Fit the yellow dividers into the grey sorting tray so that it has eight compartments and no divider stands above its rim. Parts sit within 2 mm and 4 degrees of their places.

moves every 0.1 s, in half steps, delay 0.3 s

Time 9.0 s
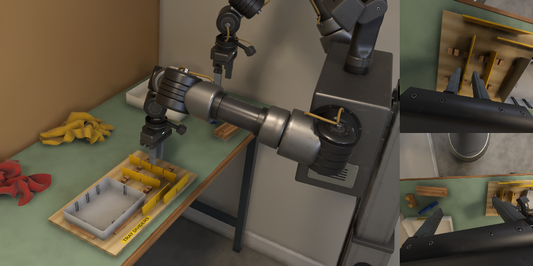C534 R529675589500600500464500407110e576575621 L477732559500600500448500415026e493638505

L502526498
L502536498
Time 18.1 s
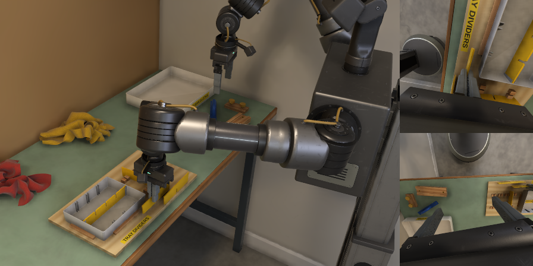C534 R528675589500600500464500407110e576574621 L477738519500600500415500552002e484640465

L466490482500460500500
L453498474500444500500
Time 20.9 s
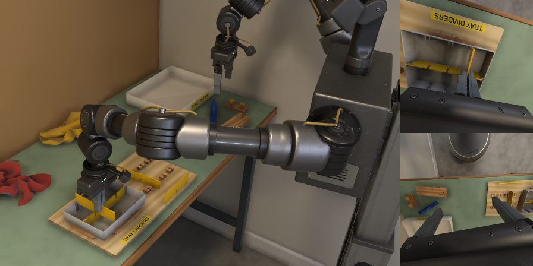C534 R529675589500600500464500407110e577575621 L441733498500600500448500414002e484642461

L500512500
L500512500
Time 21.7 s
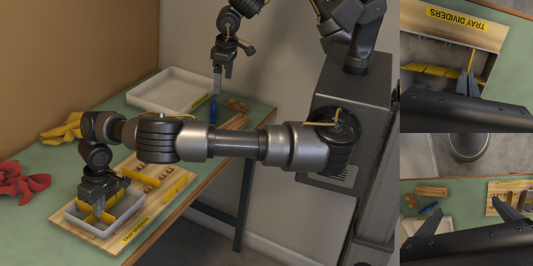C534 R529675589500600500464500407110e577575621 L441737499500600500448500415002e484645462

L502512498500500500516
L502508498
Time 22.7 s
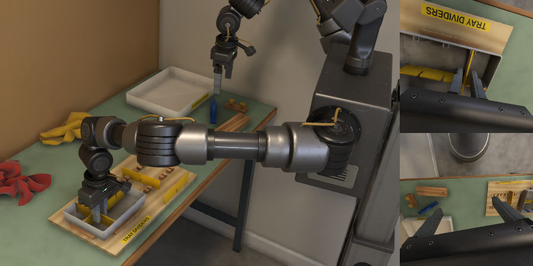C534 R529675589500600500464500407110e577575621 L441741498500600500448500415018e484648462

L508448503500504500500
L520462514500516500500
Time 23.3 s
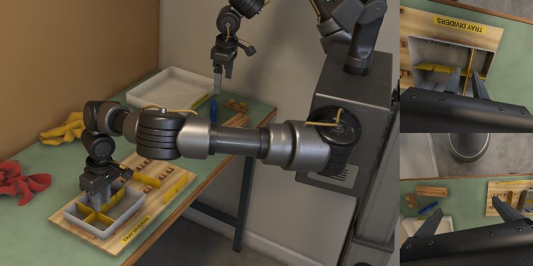C534 R529675589500600500464500407110e577575621 L444730500500600500442500419026e484641460

L594500561500578498500
L592500561500580498500
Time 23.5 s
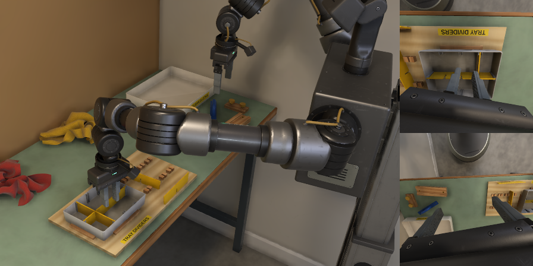C534 R528675589500600500464500407110e577575621 L450730505500600500426500433026e485638460

L591500563500580500500
L591502563500578500500e502484549
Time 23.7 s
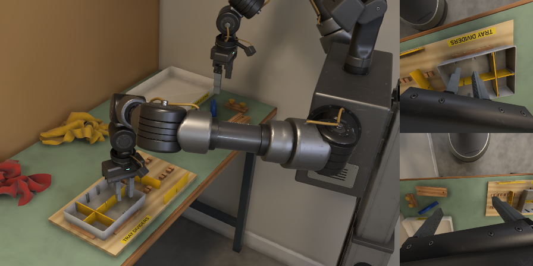C534 R529675589500600500464500407110e576575621 L459730511500600500410499455026e485637460

L590506561500578500500
L584510556500574498500
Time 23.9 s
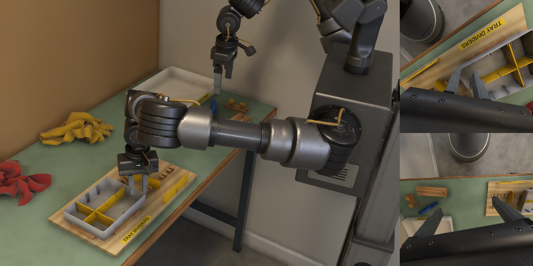C534 R529675589500600500464500407110e577575621 L469730517500600500401500483026e485635463

L575512549500564498500
L551508532500544498500
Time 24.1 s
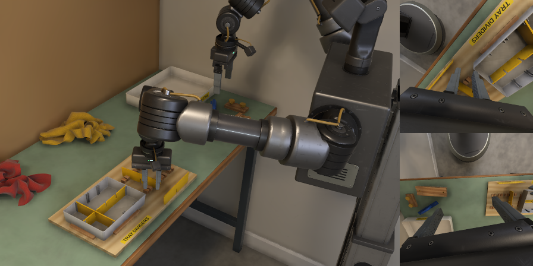C534 R528675589500600500464500407110e576575621 L478730524499600500401499511026e485634468

L530504518500526500500
L511502507
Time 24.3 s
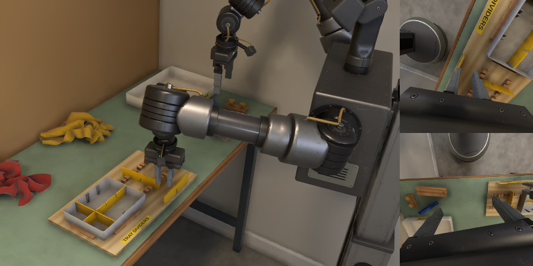C534 R529675589500600500464500407110e576574621 L487731529500600500407500536026e486633474

hold
hold
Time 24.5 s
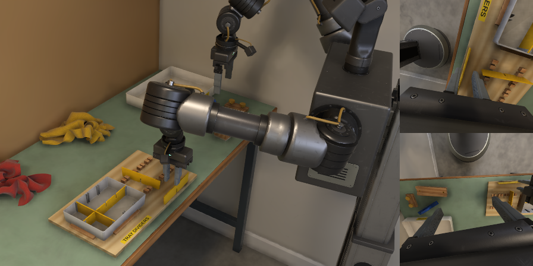C534 R529675589500600500464500407110e576574621 L491732532500600500413500549026e486634478

hold
L500512498
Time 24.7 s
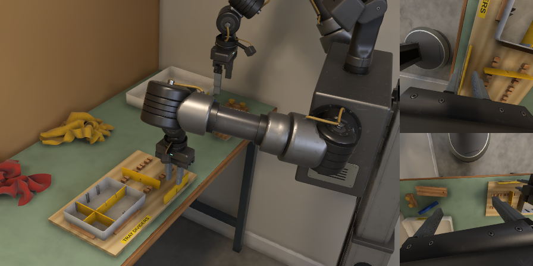C534 R529675589500600500464500407110e576574621 L492732533500600500414500551026e486634480

L500526496
L502538496
L500542500
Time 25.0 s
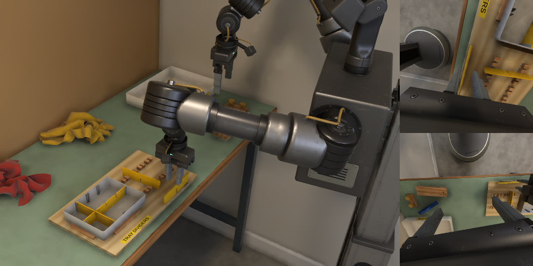C534 R529675589500600500464500407110e576574621 L492732533500600500414500551026e486634480

L500534500
L500520500500500500474e500508504
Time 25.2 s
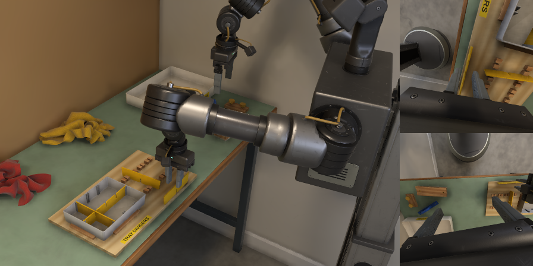C534 R529675589500600500464500407110e576574621 L492735532500600500414500551026e486636480

L500508500
hold
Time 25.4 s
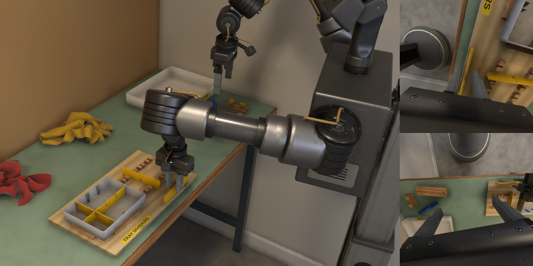C534 R529675589500600500464500407110e576574621 L492740533500600500414500551026e486639480

hold
hold
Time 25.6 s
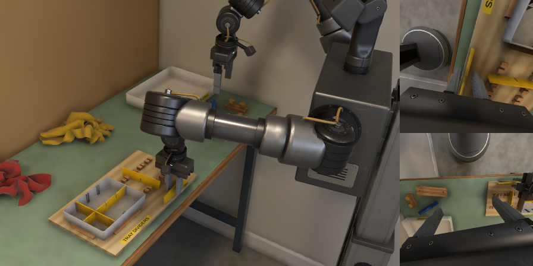C534 R528675589500600500464500407110e576574621 L492742532500600500414500551026e486641481

hold
L500496500
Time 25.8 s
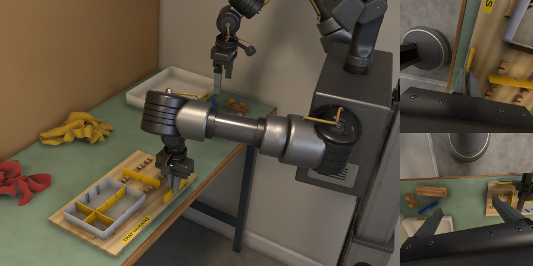C534 R529675589500600500464500407110e576574621 L492742533500600500414500551002e486640481

L500478500
L500458500
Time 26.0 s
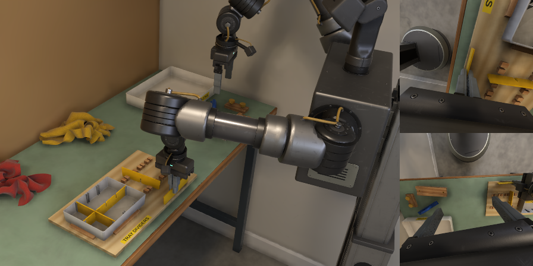C534 R529675589500600500464500407110e576574621 L492742532500600500414500551002e486640481

L502434500
L500426498500498500500
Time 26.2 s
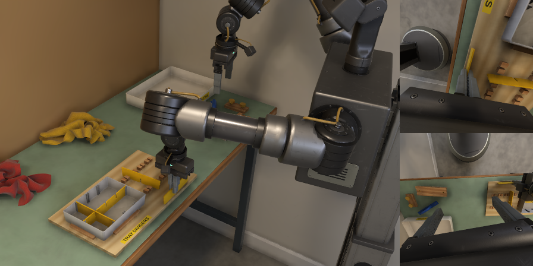C534 R529675589500600500464500407110e576574621 L492741532500600500414500551002e486640481

L492444497500492500500
L483470494500480500500
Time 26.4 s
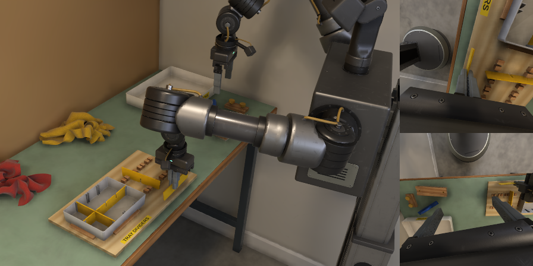C534 R528675589500600500464500407110e576574621 L492736532500600500414500551002e486637480

L465490488500462498500
L450498482500444498500e497504477
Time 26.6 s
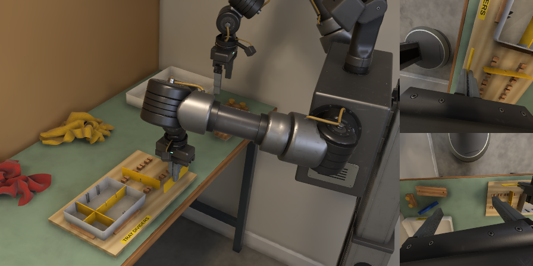C534 R529675589500600500464500407110e576574621 L492728532500600500413499550002e486632479

L442502477500436500500e497506477
L440500477500432502500e497508477
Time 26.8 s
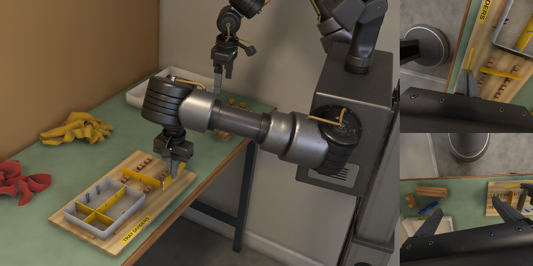C534 R529675589500600500464500407110e576574621 L490726532500600500409500542002e486630477

L440500477500432500500e496514479
L440500479500430500500e497512488
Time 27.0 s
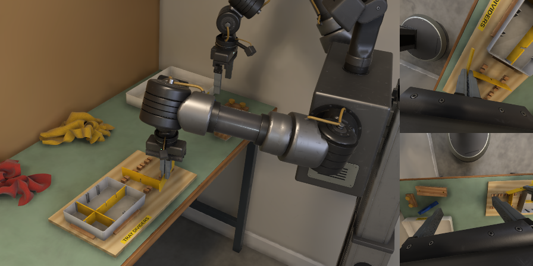C534 R528675589500600500464500407110e576574621 L484726530501600500402501522002e486631475

L438500479500430500500
L438502477500432500500
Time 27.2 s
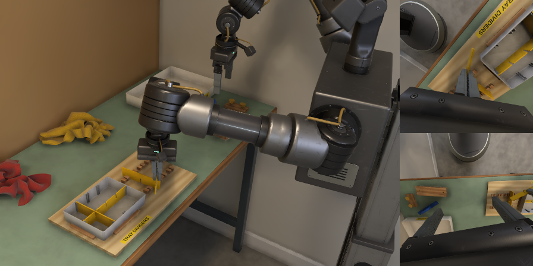C534 R529675589500600500464500407110e576574621 L478726527500600500400500497002e486631472

L438506477500432500500
L440510477500432502500
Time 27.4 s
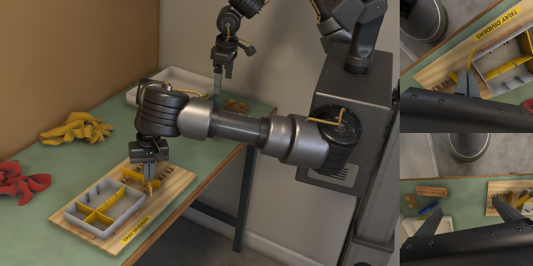C534 R529675589500600500464500407110e576574621 L472726525500600500404500472002e485633471

L444514479498436502500
L450518482500442500500
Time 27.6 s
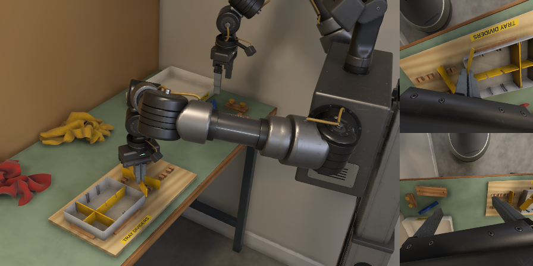C534 R529675589500600500464500407110e576574621 L465726523501600500413501450002e485634470

L465514490500462500500
L481508492500478502500
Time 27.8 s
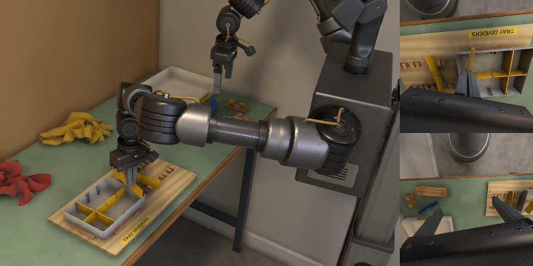C534 R529675589500600500464500407110e576574621 L459728520500600500428500430002e485637469

L492502497
hold
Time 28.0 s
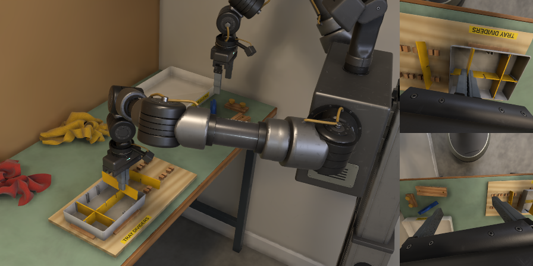C534 R529675589500600500464500407110e576574621 L454729519501600500443501418002e485639470

hold
hold
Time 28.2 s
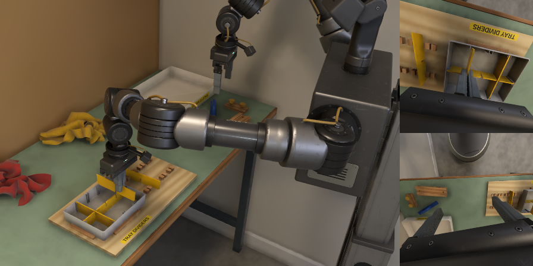C534 R528675589500600500464500407110e576574621 L453730518500600500448500415002e484641470

hold
hold
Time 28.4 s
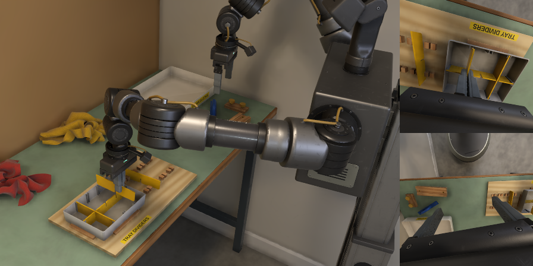C534 R529675589500600500464500407110e576574621 L453730518500600500448500415002e484641470

L502502500
L502508500
L502512500
L500512500
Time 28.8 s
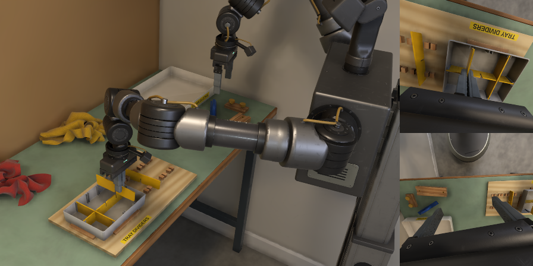C534 R528675589500600500464500407110e576574621 L453730518500600500448500415002e484641470

L500512500
L500512500
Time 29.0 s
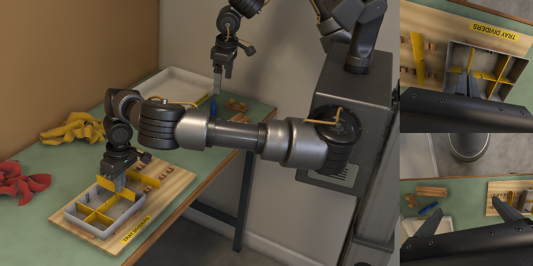C534 R529675589500600500464500407110e576574621 L453731518500600500448500415002e484641470

L500510500
L500510500
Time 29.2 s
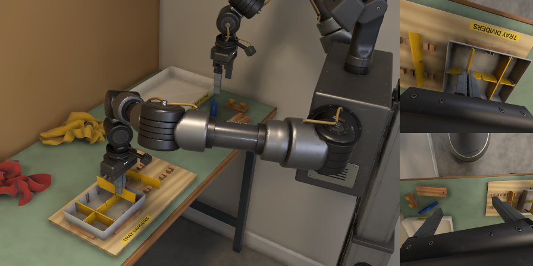C534 R529675589500600500464500407110e576574621 L453732518500600500448500415002e484642470

L500512500e500502502
L500512500e501500506
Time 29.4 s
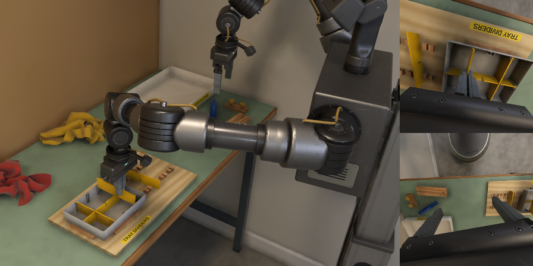C534 R529675589500600500464500407110e576574621 L453734518500600500448500415002e484643470

L500510500
L500512500
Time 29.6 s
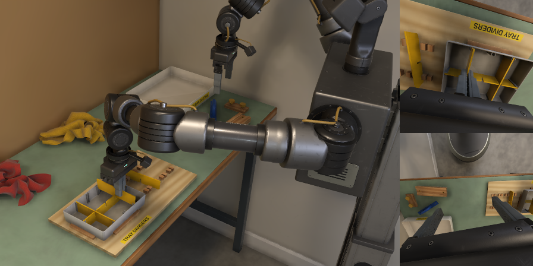C534 R529675589500600500464500407110e576574621 L453735518500600500448500415002e484644471

L502514500
L502512500
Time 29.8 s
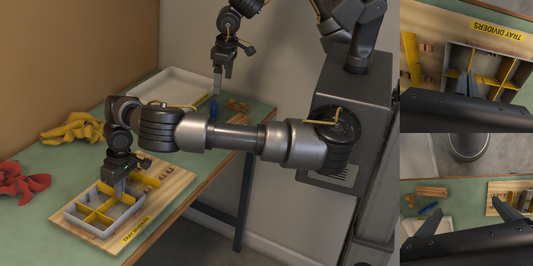C534 R529675589500600500464500407110e576574621 L453736518500600500448500415002e484644471

L500512500
L500512498
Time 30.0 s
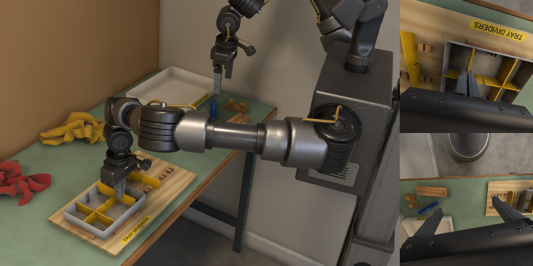C534 R529675589500600500464500407110e576574621 L453737518500600500448500415002e484644471

L500510498500500500516
L502506498
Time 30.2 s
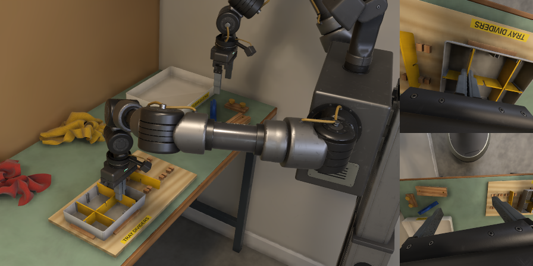C534 R529675589500600500464500407110e576574621 L453738518500600500448500415002e484645471

hold
L500500500
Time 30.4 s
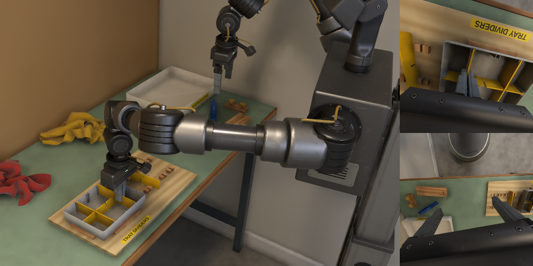C534 R529675589500600500464500407110e576574621 L453740518500600500448500415002e484646472

hold
hold
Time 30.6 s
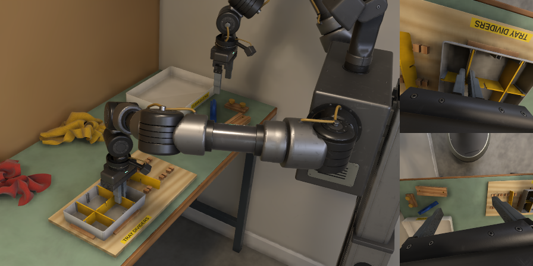C534 R529675589500600500464500407110e576574621 L453741518500600500447500415015e484647472

L500482500
L500464500500500500508
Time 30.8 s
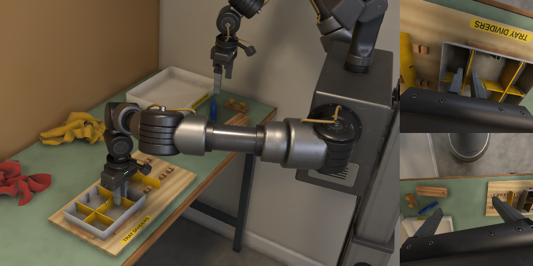C534 R529675589500600500464500407110e576574621 L453741518500600500448500415018e484647472

L502448502
L505446507
L514462522500498500500
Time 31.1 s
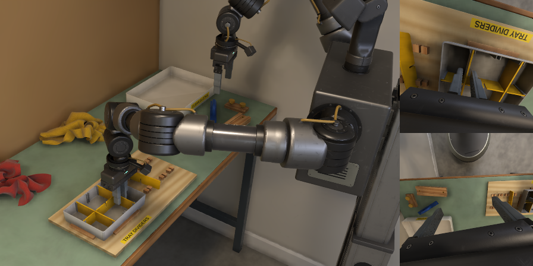C534 R528675589500600500464500407110e576574621 L453740518500600500448500415018e484646472

L527484543500496498500e504484533
L544502572500494498500e508486557
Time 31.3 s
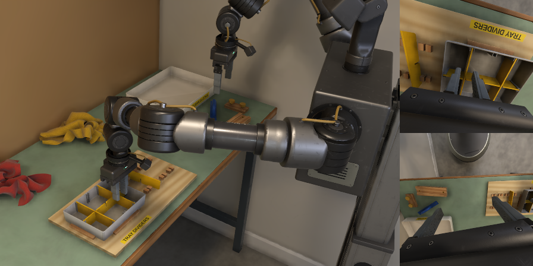C534 R528675589500600500464500407110e576574621 L453735518500600500448500415026e484643471

L556506591500492500500e510492570
L559508595500492500500
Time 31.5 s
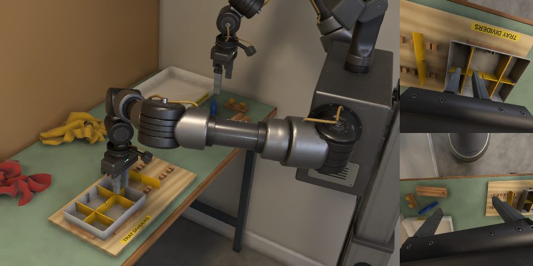C534 R529675589500600500464500407110e576574621 L454730520499600500448500415026e484640471

L554510587500494500500
L538508559500496500500
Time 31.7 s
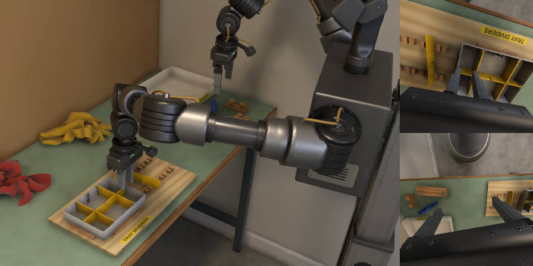C534 R528676589500600500464500407110e576575621 L458730526500600500450500414026e485639476

L519506530
L507504511500498500500
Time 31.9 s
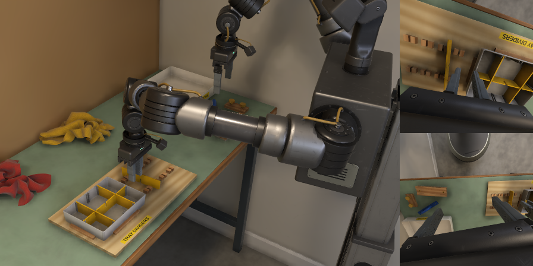C534 R529675589500600500464500407110e576574621 L464731537500600500452500412026e486639484

hold
hold
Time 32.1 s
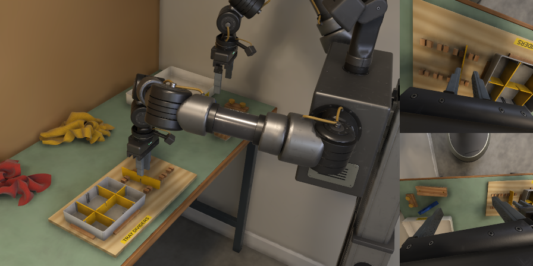C534 R529675589500600500464500407110e576574621 L469732544500600500454500411026e488641490

L500498500
hold
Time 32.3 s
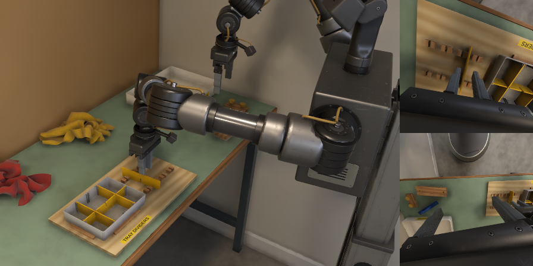C534 R529675589500600500464500407110e576575621 L469732545500600500454500411026e488641491

hold
L500514500
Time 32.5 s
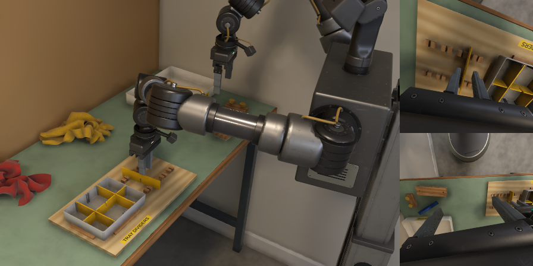C534 R529675589500600500464500407110e576575621 L469732545500600500455500411026e488641492

L500526500
L500538500
